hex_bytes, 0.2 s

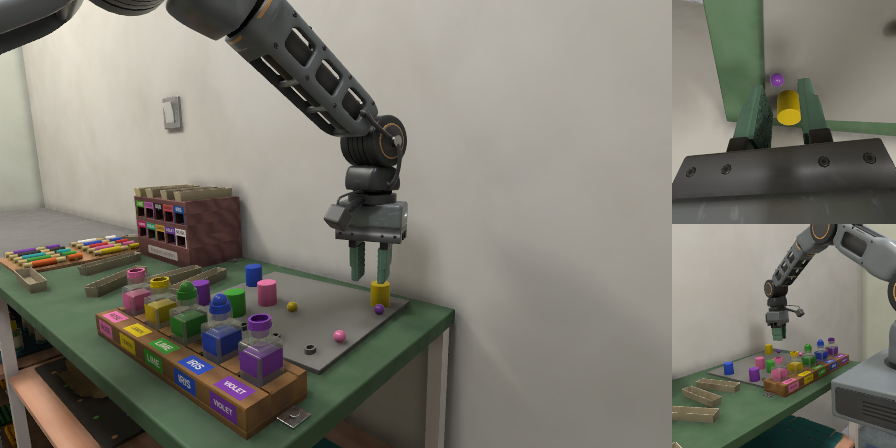R 50 169 547, -1 100 -1, -94 -1 33, 27. Base. Camera 250, 0 18 98, 100 1 0

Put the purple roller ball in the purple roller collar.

78978C85B8077F37E2B58800800800
